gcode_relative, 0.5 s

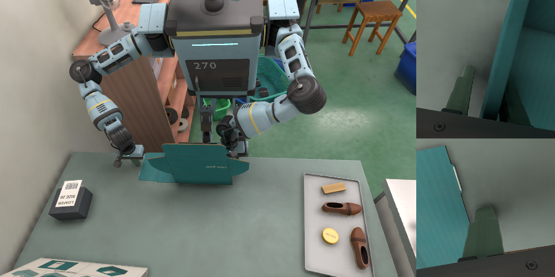R 410 -365 352, -1 0 -100, 3 -100 0, 0. L 417 77 363, 32 13 -94, 4 -99 -12, 27. Base. Camera 955 105 1280, -60 -13 -79, -10 99 -9

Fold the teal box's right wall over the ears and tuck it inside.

T1 G91 G1 X2.4 Y11.5 Z2.4 A-0.1 B-0.2 C0.5 S0.0
T2 G91 G1 X0.0 Y0.0 Z0.0 A0.0 B0.0 C0.0 S26.7
